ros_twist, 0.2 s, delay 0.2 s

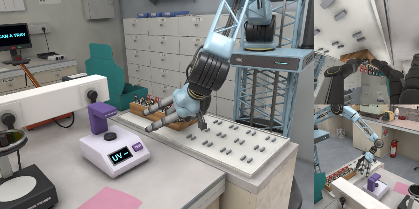R 774 -1 75, -36 -57 -74, 82 -57 4, 27, tips 0 -26 176, 30 124 157, 0 24 178, -30 125 157. Camera 1427 468 430, -70 -62 -35, -65 76 -5

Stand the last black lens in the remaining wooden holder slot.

twist: {linear: {x: -0.003, y: -0.003, z: -0.010}, angular: {x: 0.00, y: 0.00, z: 0.00}}
gripper: {position: 0.025}
thumb: {thumb_x: 0.000, thumb_y: 0.010, thumb_z: 0.000}
index: {index_x: 0.000, index_y: 0.000, index_z: 0.000}
middle: {middle_x: 0.000, middle_y: -0.008, middle_z: 0.002}
ring: {ring_x: 0.000, ring_y: 0.000, ring_z: 0.000}
